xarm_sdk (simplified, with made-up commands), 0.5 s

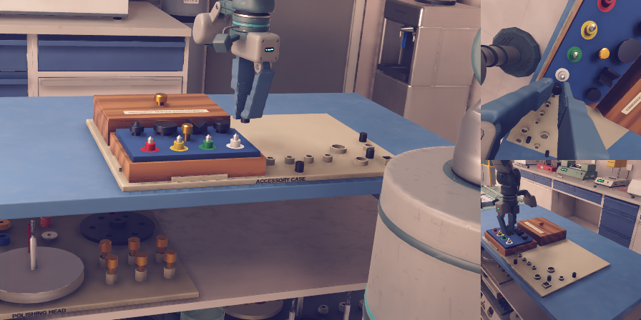R 329 376 116, 0 0 -100, 81 59 0, 15. Base. Camera -906 343 455, 94 2 -33, 5 -100 8
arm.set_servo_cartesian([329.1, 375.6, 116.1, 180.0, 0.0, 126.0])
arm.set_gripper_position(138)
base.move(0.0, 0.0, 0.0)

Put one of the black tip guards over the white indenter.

arm.set_servo_cartesian([329.4, 389.0, 97.3, 179.8, -0.3, 128.1])
arm.set_gripper_position(103)
